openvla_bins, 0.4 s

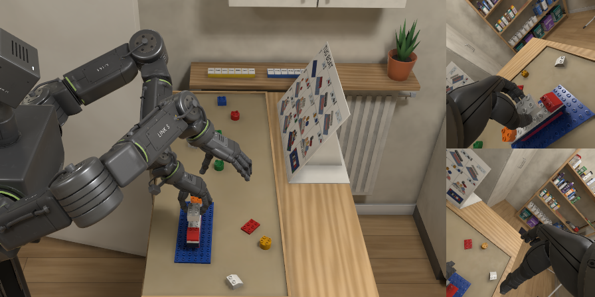R 4 51 1262, -1 77 63, 100 2 0, 81, tips 13 -10 103, 18 89 104, 3 90 105, -11 90 102, -24 88 86. L -75 160 1464, -1 77 64, -100 -2 1, 27, tips 12 -18 105, 20 -57 105, 5 -58 105, -8 -36 47, -18 -35 43. Base. Camera 1172, 1 -77 -64

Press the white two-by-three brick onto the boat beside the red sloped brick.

128 128 128 128 128 128 255 128 128 128 128 128 128 128 128 128 128 128 128 128 128 128 128 129 129 128 128 128 38 128 128 128 128 128 128 128 128 128 128 128 128 128 128 128 128 128 128
